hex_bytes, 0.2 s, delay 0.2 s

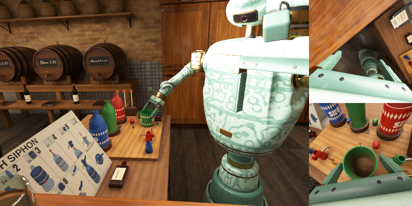R -61 437 1063, -62 70 -35, -49 0 87, 108. L 190 122 273, 0 100 0, -56 0 83, 110. Base. Camera 531, -1 33 95, 100 4 0

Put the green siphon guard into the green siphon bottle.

800800800800800800051800800800800800800000800800800
